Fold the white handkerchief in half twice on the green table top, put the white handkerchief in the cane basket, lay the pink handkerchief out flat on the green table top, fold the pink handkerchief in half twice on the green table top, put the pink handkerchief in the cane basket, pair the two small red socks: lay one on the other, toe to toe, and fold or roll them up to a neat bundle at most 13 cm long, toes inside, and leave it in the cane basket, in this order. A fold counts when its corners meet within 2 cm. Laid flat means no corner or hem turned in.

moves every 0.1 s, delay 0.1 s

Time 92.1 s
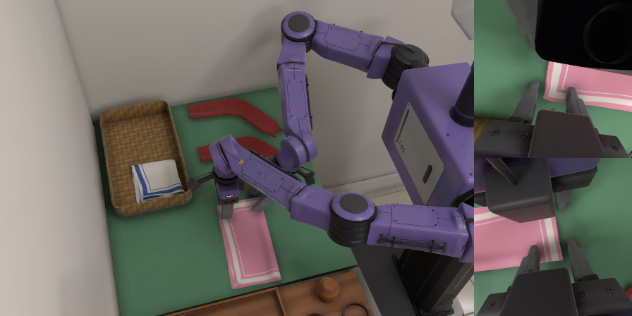C551 R516798452452587488480503598048e546725539 L496799448496600496520497402048e562731397

hold
hold
L500503500501500500500
hold
hold
hold
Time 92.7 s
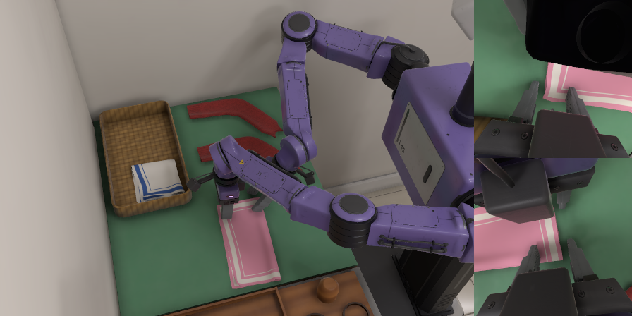C551 R516798452452587487480503598048e546726540 L496800448495600497520498402048e562731396

hold
hold
L500502500
L500502500499500500500
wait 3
R500503498499501499500 L500502498
R501503496498501499490 L501502496500500499491
R501503493 L501502493
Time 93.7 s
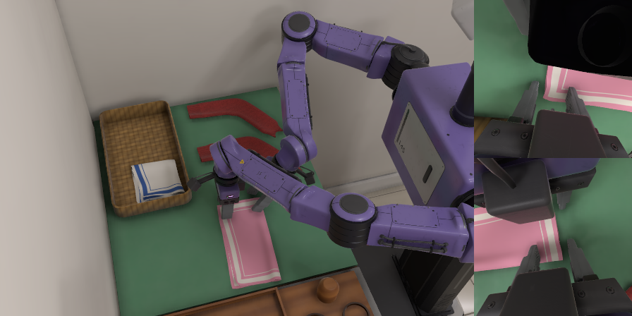C551 R516798452452587487480503598048e546726540 L497800448495600496520497402048e562731396

R502503490497500499490 L501502491500500499490
R502503488496499499500 L501502490499500500500
R501503489496500498490 L500502491499500500490
R501503489495500498500 L501502491498500500500
R500503490495500499490 L501502492498500499491
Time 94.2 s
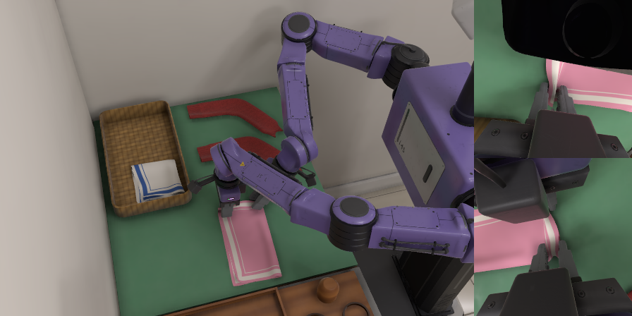C551 R517798451453587485480506598020e545726539 L497799445496600495520496402019e562730394

R500503490 L501502492
R499501500500500500497 L499501500500500500500
hold
R500501501500500500505 L498501504
R500501501
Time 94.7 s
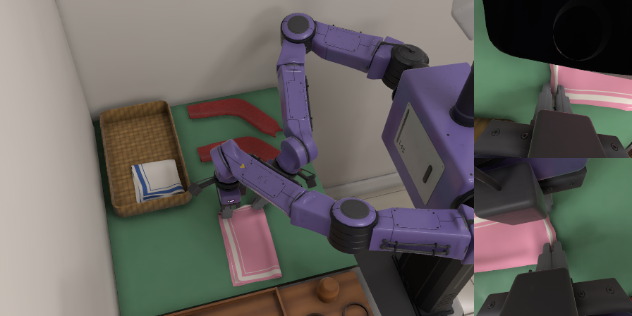C551 R517798449454587484480508598005e545726538 L497799444496600494520495402010e562730393

R500500501500500500497
hold
R500500500501500500495 L500501500501500500495
R500499500 L500500500501500500495
R500499499500500500500 L499499499500500500495
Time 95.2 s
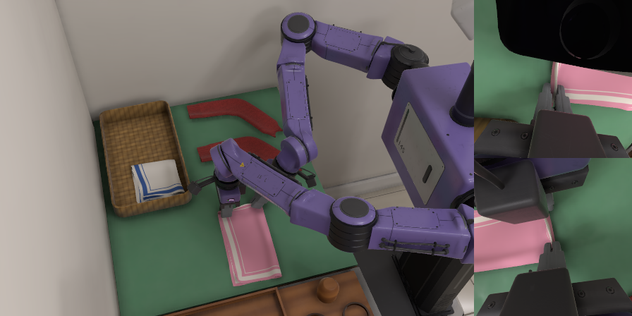C551 R517798450453587484480508598002e545726539 L497799444496600494520495402010e562730393

hold
R500499499
R500499500 L500500500
L500500500500500500490
hold
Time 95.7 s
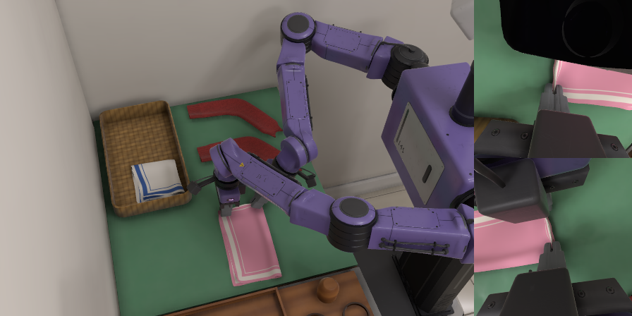C551 R517798449453587484481508598002e545726539 L497799444496600494520495402004e562730393

hold
R499495509 L499493509
R497490515501500499500 L497486515
R498483511502500498500 L498478512501500498500
R501477500503500496500 L500473500502500496500
R504471481504500495500e492482479 L503469482504500494500
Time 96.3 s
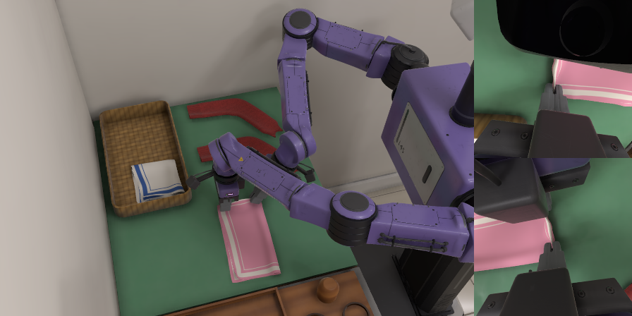C551 R516795453454587484481507598002e547724542 L497796447497600495520495402004e562729397

R507467466505500494500e487480463 L506466467505500492500
R509466457506500493500 L508465458505500490500
R510467454507500493500 L509466455506500490500e501488457
R510474455509500494500 L509473456508500491500e504495453
R511484456512500495500 L509484457512500493500e506499448
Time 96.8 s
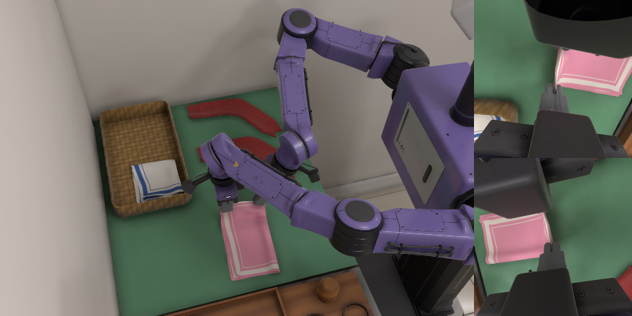C551 R518784443460591490481503598002e543716529 L498785438505600500519499402004e562723386

R510499457517500498500 L508499458517500497500e510509439
R510513458522500501500 L508513459522500500500e516519432
R509525460526500503500 L507524460526500503500
R509531463526500505500 L507529463527500504500
R507524473520499504500 L505523473520500504500
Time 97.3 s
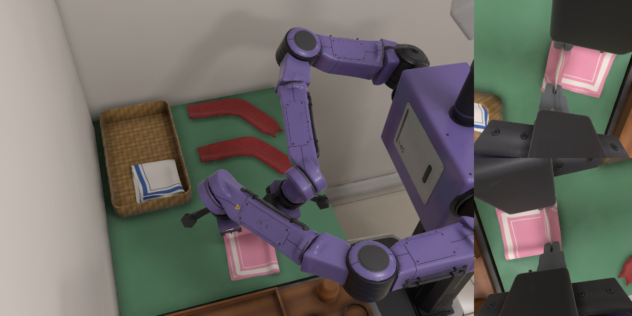C551 R521782424463592513481479596002e542710499 L502783421511597523519520404004e566727362

R505514485
hold
R501502501501500500500
hold
hold
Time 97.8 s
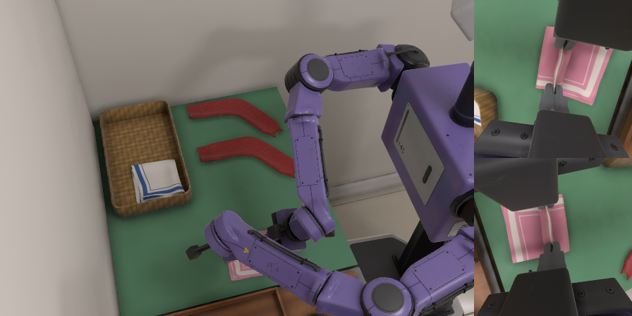C551 R523788417460587528482462591002e546712481 L503789414508592539518537409004e572733351

L499500498
R501504498 L500502495501500500500
R502508492 L501507489
R504513485e504512485 L502512481
R505515480e505517481 L503516475e509511487
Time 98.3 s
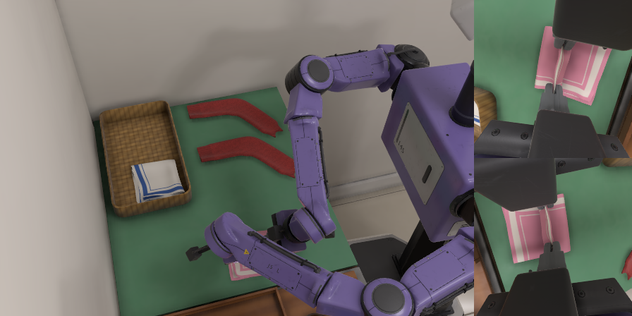C551 R523789417460587528482462591002e546713480 L504790413508592539518538409004e572734350

R505517478 L504517473
R505517478 L504518474
R505514482500500500510 L503514477500500500510
R504509487 L502509483500500500509
R502504491499500500512 L502504489500500500520
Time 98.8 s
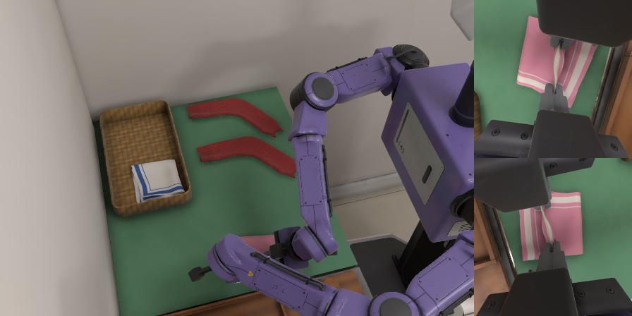C551 R525795408460587529482462591012e549719472 L505796404508591540518538409004e576737345

R500500494499500500500 L502500493
R500493494498500500500 L502492494499500500500
R501485494497500500500 L502483493497500499500
R500479497490500498500e491487519 L501476497490500498500
R499477506480500496500e478487547 L499474506479500496500
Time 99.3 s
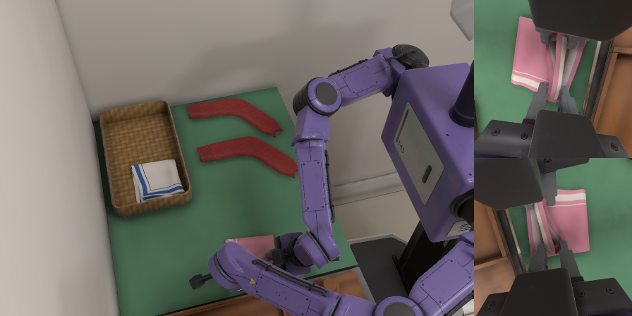C551 R526794405460587527482463591024e551719470 L506795400508592539518537409024e577736343

R496482519473500494485e470491570 L497481519473500495486
R493493531473500494500e471499581 L493493531472499495500
R493506535478500494488e478508574 L493506535477500496490
R495518531485500495500e486514558 L494518531484500497500
R497524521490500497500e492516538 L496525521490500498500
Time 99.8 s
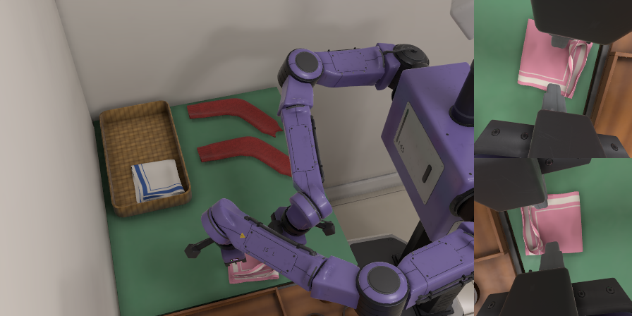C551 R524789412466594500481493598000e541716493 L504789407514598511519508402000e568727357

R499527511495500498500e496516520 L498528511
R500523502e498513504 L500524502
R501515494e499511494 L501515494
R502506489500500500519 L502507489500500501519e502505491
R503502486 L503502486e503502488
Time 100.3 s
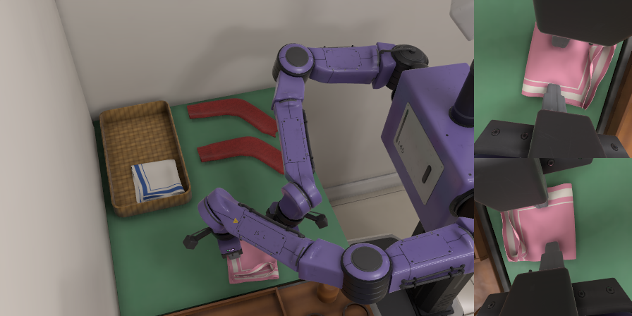C551 R523798417469595492481502598000e539722502 L503799412516599502520499402000e565731366

R504500485500500500526 L504501485500500500529
R503500485 L503501485
R503500485500500500520 L503501485500500500520
R503500485 L503501484
R503500487500500500519 L503501487500500500520
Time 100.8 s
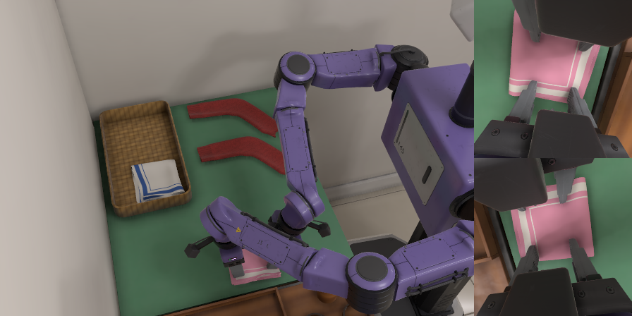C551 R525798411469595492481502598059e540724496 L504799406515599502519499402059e566731361

L502501491
R500494497 L501495497
R499483501 L500483500499501499497
R499472503 L500472502499500500490
R499465503e500481507 L500464503500500500500e500484502
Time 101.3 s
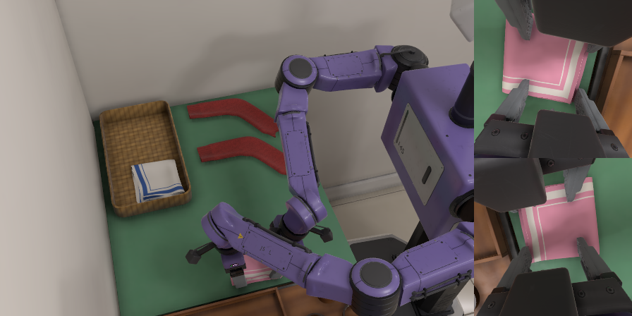C551 R525797408469595492481501598078e541723493 L505797403515599502519499402076e568730359

R500469503e500485507 L500468503500500500510e501487501
R500480502 L500479502
L500490501
hold
hold
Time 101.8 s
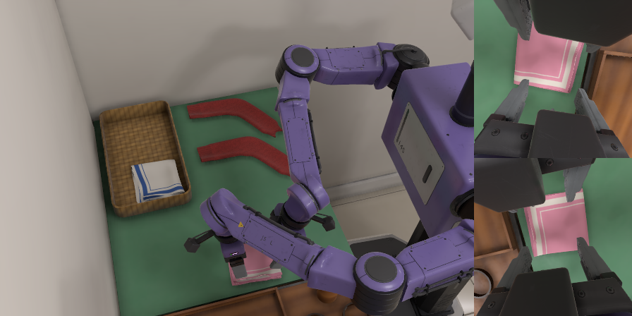C551 R525786409469595492481502598078e541717496 L505787404515599502519499402079e568725359

hold
hold
hold
R503501502504487499493 L492490481500500500476
R506501503509473497486e498508505 L485481463500498500465
R508502504512461496500e497512507 L484475451500492501500
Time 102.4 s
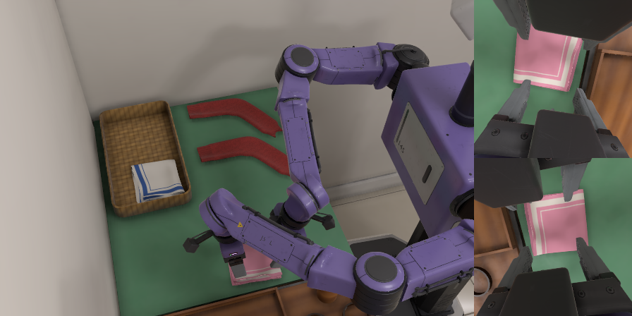C551 R525786409470595492475500597064e541717496 L504785401515599501519498402058e568725359

R508503504513456495500e497515506 L491475452499484502500
R506504504512455495500e498514504 L503478461499473504500
R503504504511454494500e498517505 L513481468498465505500
R500504503510454493500e499517503 L520482473498459506500
R498504503509454493500e498518501 L523483475497456506500
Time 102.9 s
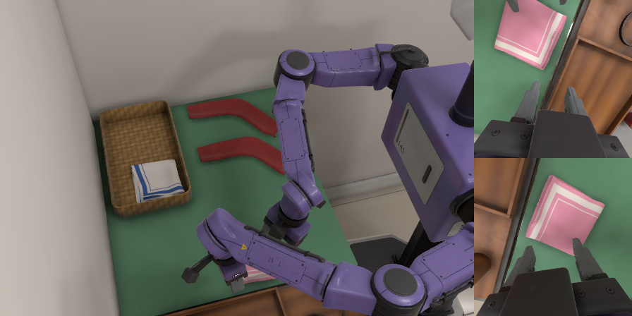C551 R528788411481598493425490565064e540723498 L503776385510599504547499412044e573719350

R497505502508454492500e500518498 L524484476497455506500e535481464
R496505502508454492500e500517495 L524484477498455506500e535482467
R497508503508457493500e501517492 L525485477498455507500e534485471
R497511502507461494500e502516491 L525485477498455506500e535486474
R498519501505472496500e502517492 L525485477498455506500e534485478
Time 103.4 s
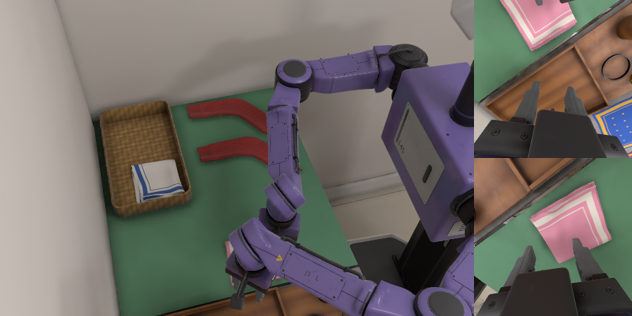C551 R526790412495600497400495508064e540730497 L512770375498600503589503455044e586712335

R499526501503483498500e502519494 L523485478498457506500e532487481
R500528501501492499500 L517489485499469504500
R500524501 L510494491499482502500
R500515500500499500500 L504498497
hold
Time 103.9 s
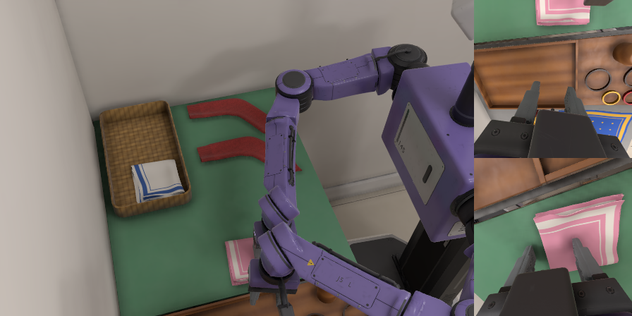C551 R526799412498600500401498487064e540736495 L520766368491600499600509499044e598708328

R500503500
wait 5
R500503500
hold
hold
R497503500
R494503499500500500488
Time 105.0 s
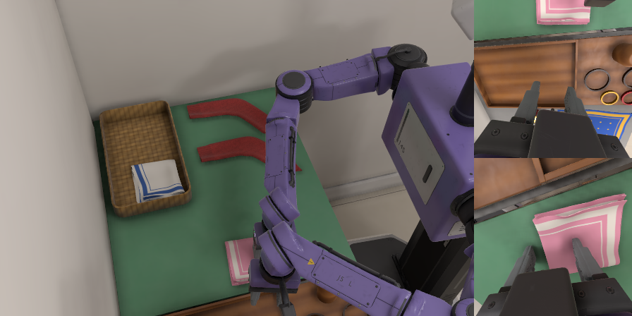C551 R526800412497600500401497487064e541737495 L520766368491600498600509500044e598708328

R491503499
R489503499500500501475
R490503499500500501500
R490503499500500502490
R489503499500500504490
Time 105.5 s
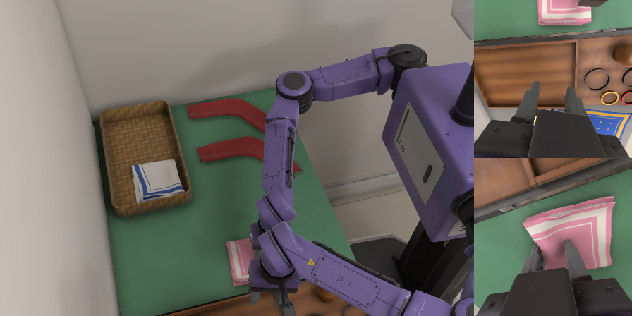C551 R523799412496600499401496487039e541737494 L520766368491600498600509500044e598708328

R489503499500500504490
R490503500500501504490
R491503500500501502491e501505501
R493504500500501501490e501505501
R494504500500501501490
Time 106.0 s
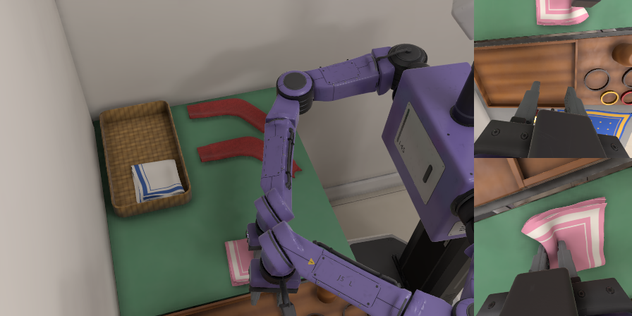C551 R520799411492600499401492486019e541736493 L520766368491600498600509500044e598708328

hold
R498504500500500500495
R499504501500500500495
hold
hold
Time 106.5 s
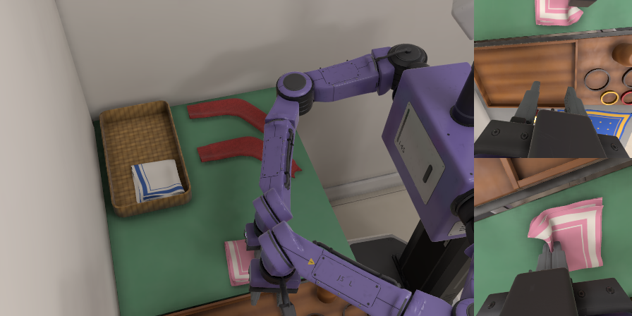C551 R519799411491600499401491487005e541737493 L520766368491600498600509500044e598708328

hold
R499504501500501500490
hold
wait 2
R495491500
R492479500
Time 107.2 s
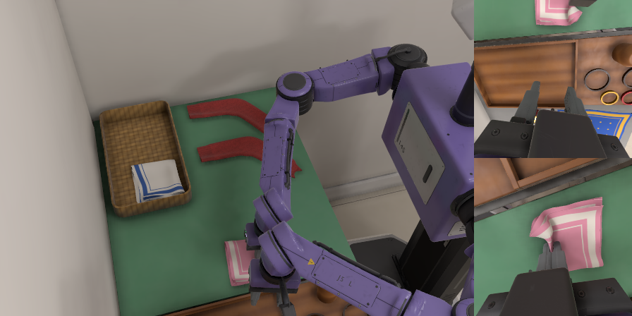C551 R519799411491600499401491487004e541737494 L520766368491600498600509500044e598708328

R490466499e499485499
R492462499
R495471499
hold
R498494500
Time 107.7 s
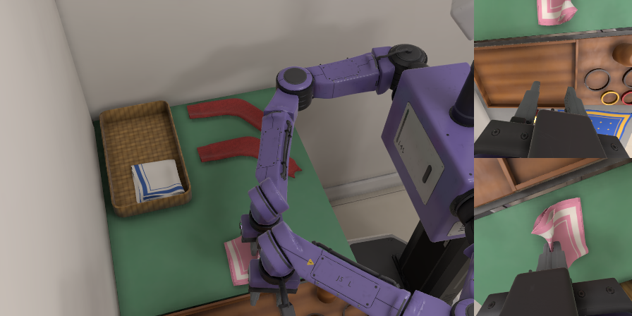C551 R516789411491600499401491487004e540732493 L520766368491600498600509500044e598708328

hold
hold
hold
R488487515500497501500
R476473529500495501500
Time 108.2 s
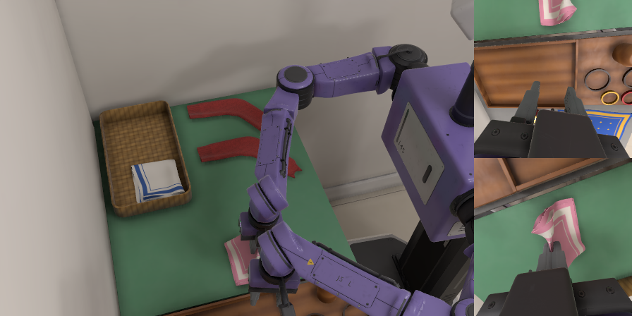C551 R516787411491600499401491487004e540731493 L520766368491600498600509500044e598708328

R465461541500494502500e495485534
R462457546500493502500e497485537
R461457547500493503500e498486535
R460460547500494503500e500486534
R459466548500495504500e501490533
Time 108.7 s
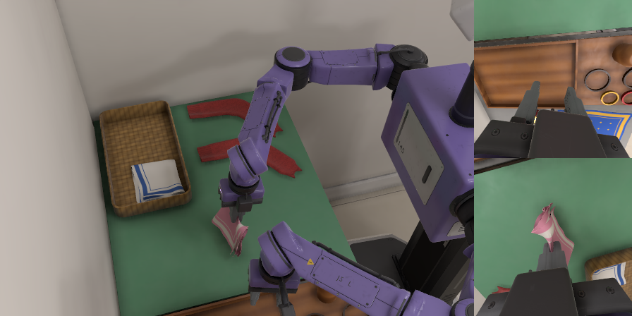C551 R502773427488599497403488479004e539726505 L520766368491600498600509500044e598708328

R456473550499496505500e501495531
R453481552499497506500e502501531
R450489553498499507500e504505532
R449494554498499508500e504507530
R448497554498500509500e504507527
